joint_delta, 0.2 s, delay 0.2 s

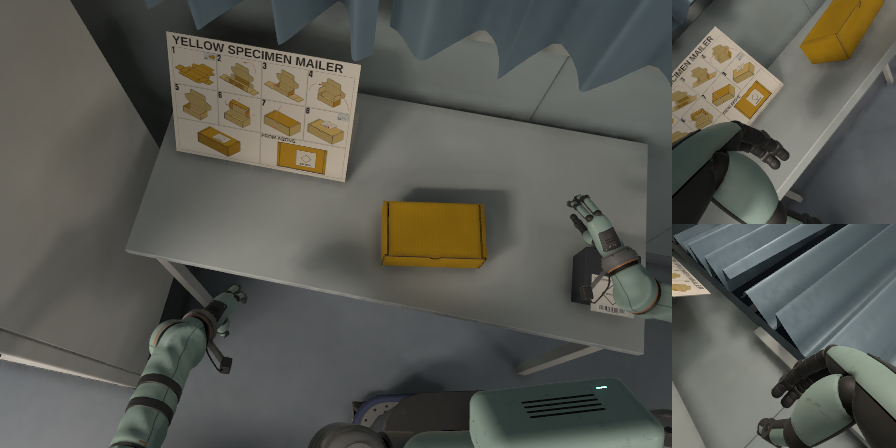R joints 60 88 -81 128 -33 -53 139, 518 -242 992, 75 23 -62, 57 27 78, 22, tips 13 22 104, 18 56 105, 3 57 105. L joints 102 127 -125 122 123 -31 -24, 340 446 927, -1 -6 -100, -91 40 -2, 60, tips 12 -3 105, 18 -75 105, 3 -76 105. Torso joints 240. Base. Camera 103 252 2070, 35 -1 -94, -3 -100 0

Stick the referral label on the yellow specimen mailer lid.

R504496499502509497491500t500500500i500500500m500500500 L505500493493512498487501t500500500i500500500m500500500 B474393470
